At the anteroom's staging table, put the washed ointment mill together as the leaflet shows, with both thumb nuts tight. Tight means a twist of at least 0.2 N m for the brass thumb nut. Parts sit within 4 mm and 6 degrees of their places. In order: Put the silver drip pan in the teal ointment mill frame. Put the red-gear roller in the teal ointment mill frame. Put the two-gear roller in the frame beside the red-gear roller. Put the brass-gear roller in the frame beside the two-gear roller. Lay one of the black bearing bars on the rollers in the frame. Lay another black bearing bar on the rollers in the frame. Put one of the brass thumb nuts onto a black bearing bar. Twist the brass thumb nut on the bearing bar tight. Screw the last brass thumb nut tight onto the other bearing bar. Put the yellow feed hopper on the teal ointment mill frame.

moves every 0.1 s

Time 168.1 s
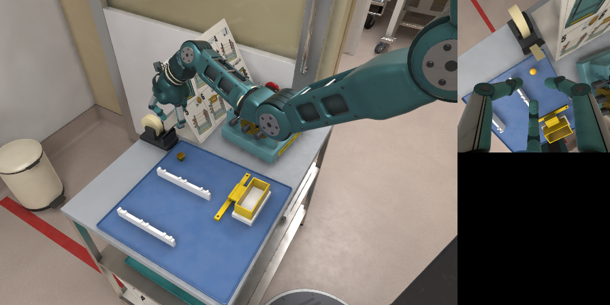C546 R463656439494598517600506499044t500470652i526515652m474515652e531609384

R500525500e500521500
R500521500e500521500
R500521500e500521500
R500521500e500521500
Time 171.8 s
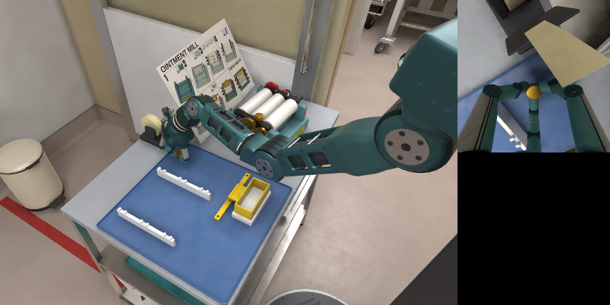C546 R463693439494598517600506499020t500482650i516509651m484509651e531641384

R500477499
R500484500
R500492500
hold
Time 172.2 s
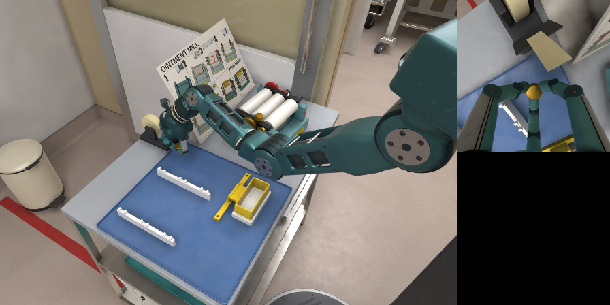C546 R463686439494598517600506499020t500483650i516509651m484509651e531641385

hold
R500500500
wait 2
R507488505505498505500
R515474510510497510500
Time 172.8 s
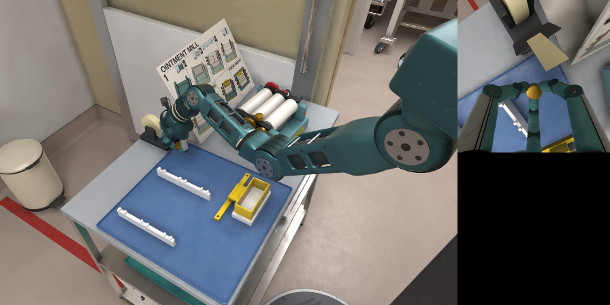C546 R464684440491598519600509501020t500483650i516509651m484509651e533642384

R524465512514497513500
R529460512517496514500
R532459512518496513500
R533460513519496512500
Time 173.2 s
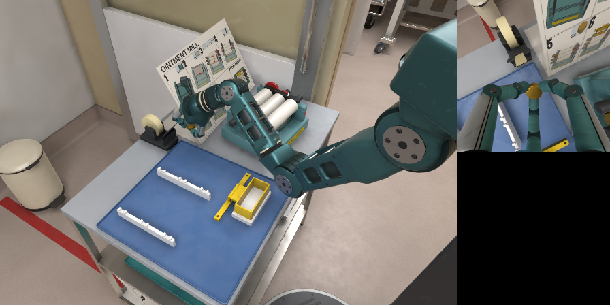C546 R475667446470586541595528511020t500483650i516509651m484509651e546652379

R534463515521497510500
R536466517521498508500
R540471519520498505500
R543475520519499502500
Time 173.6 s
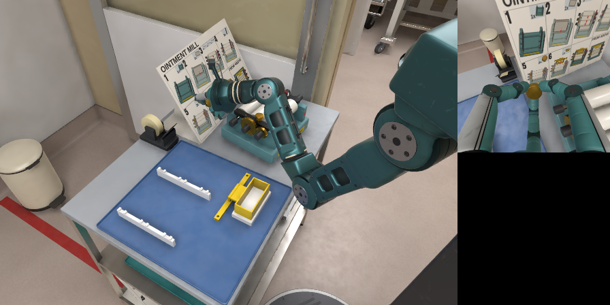C546 R491651454458565564591534525020t500483650i516509651m484509651e557658375

R544482521516499498500
R545488523513500493500
R546496525508501489500
R546502525502501486500
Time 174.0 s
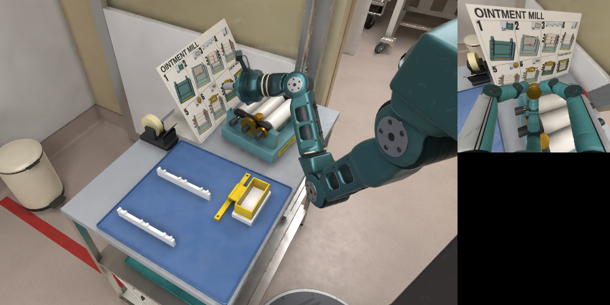C546 R511645464463555575593520531020t500483650i516509651m484509651e564658377

R546508525495500484500
R545512525489499483500
R543514525484499483500
R539515524480499484500
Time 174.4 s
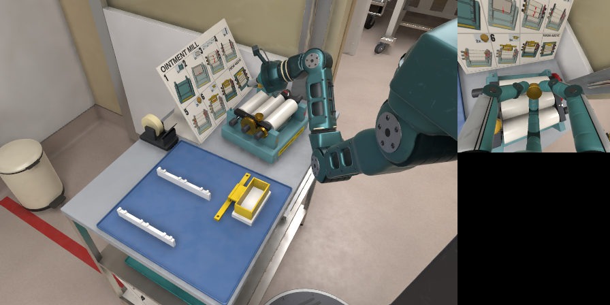C546 R531651475477572566595501531020t500483650i516509651m484509651e568650392

R536514523478498486500
R533512521477497488500
R528510520478497491500m534482473
R523508519480498493500
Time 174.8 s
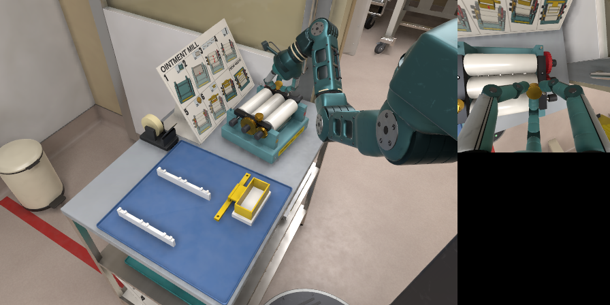C546 R546657484490593537593496536020t500483650i516509651m484509651e572633410

R519507514482498495500
R516505508484498496500
R513503502488499497500
R509501498491499498500
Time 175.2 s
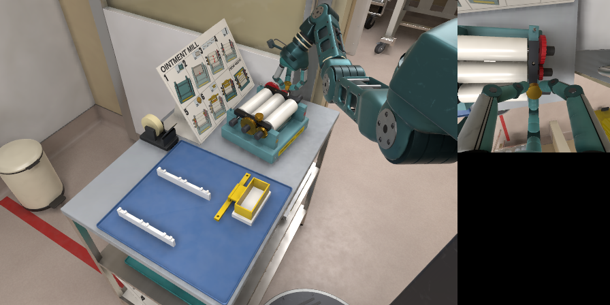C546 R554659488496599513592499539020t500483650i516509651m484509651e574613422

hold
R501500499499500500500
hold
hold
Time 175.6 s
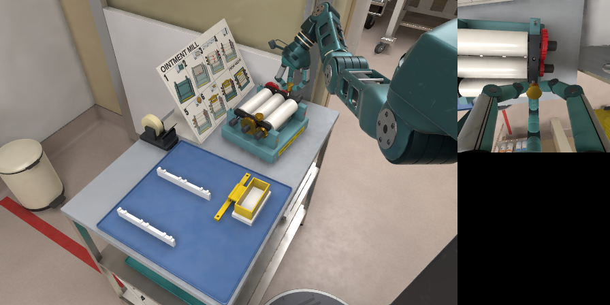C546 R555660487496600509592500540020t500483650i516509651m484509651e574609423

R500502500499500501500
R501505500499499502500
R501506500
R500506500
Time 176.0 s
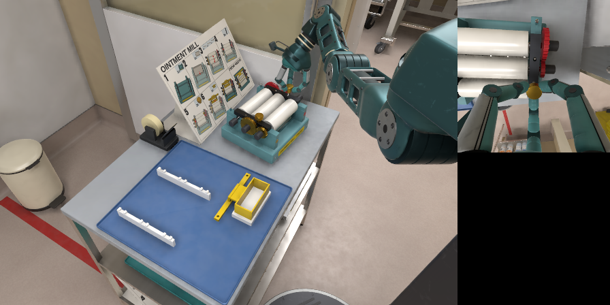C546 R555662487494600508591502541020t500483650i516509651m484509651e575608423

R500506500
R500506499
R500505499m534482473
R500503500m534482473
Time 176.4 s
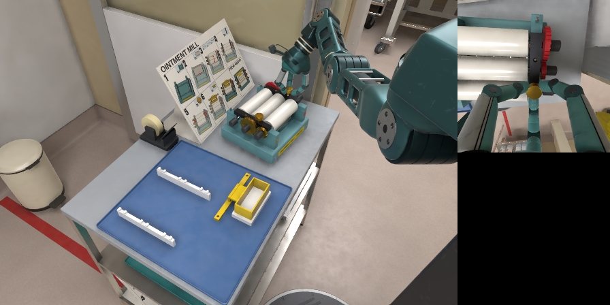C546 R555664487494599508591502541020t500483650i516509651m484509651e575609423

Rm534482473
Rt500525485m534482473
Rm534482473
Ri466481474m534482473
Rm534482473
Rm534482473
Rt500524486i467482475m533483474
R500500499501497497500t500523487i469482477m532484476
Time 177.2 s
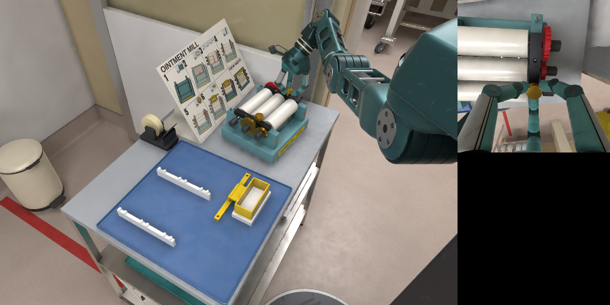C546 R555664487494599508591502541020t500483650i516509651m485509651e575609423

R499500499502494493500t500522488i470483478m531484477
R499500499502493492500i470483479m530485478
R499500499502493492500t500521489i470483479m530485479
R499499499502494493500i470483479m530485479
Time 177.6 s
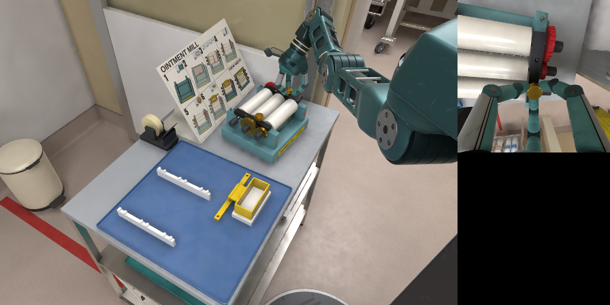C546 R555664487503599511587492549020t500483650i517510651m484509651e572609423

R499500499502499495500t500520489i471484479m529485479
R500500500503517499500t500519490m529486479
R500500500503536503500i472484480m528486480
R500500500504548506500t500518491m528486480
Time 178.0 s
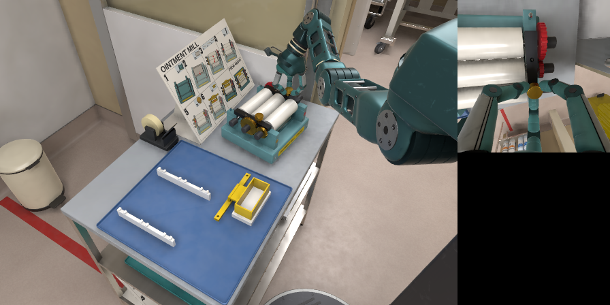C546 R555664487508599512596489525020t500483650i517510651m484509651e571618419

R501500500505553506500m528486480
R501500499505554506500m528487481
R500500499505554507500t500517491i474486482m526488483
R500500499505555507500t500508497i487493494m512494494
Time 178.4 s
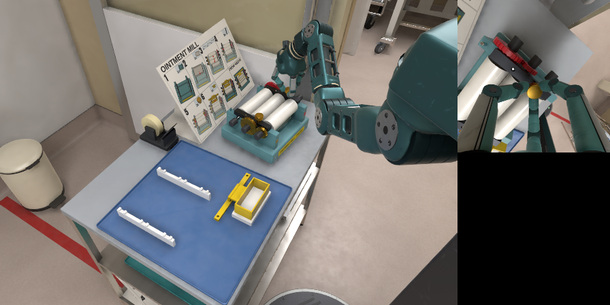C546 R555664487508599512585500447020t500482650i517510651m485509651e570633410

R500500499505553506500t500500499i500500501m500500501
R500500499503522502500t500499499i501501500m499501500
R500501499499478497500t500499499i501501500m498501500
R501501500496453494500i501501499m498501500
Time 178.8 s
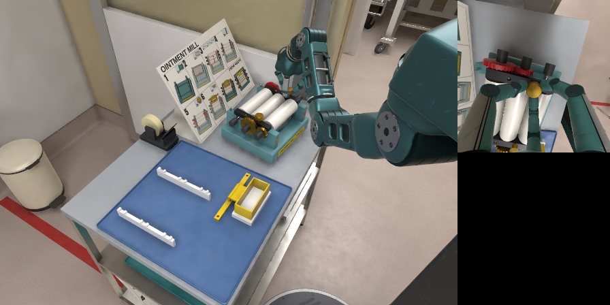C546 R555664486508599512568504426025t500479651i519511652m484509651e568636407

R501500501496446493500t500500499m498501500
R501499501496446494500
R500499500495446494500t500496502i501500501m499501501
R500499501496448494500t500495502i498499501m501499501
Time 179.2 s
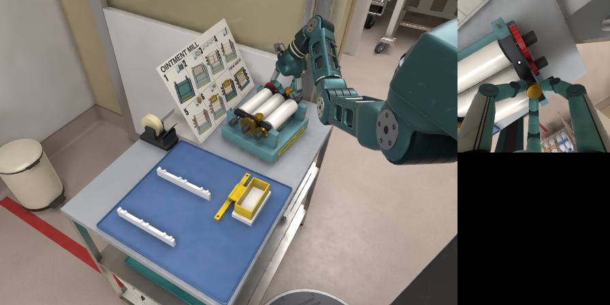C546 R555665487508599512600492500028t500478650i520511652m482511651e571624416

R500499501496451494500i497498501
R499499500498471496500t500509497i488493494m511494495
R499499500501509501500t500522490i475486483m524486484
R500500500503539505500t500530483i465480471m534480472
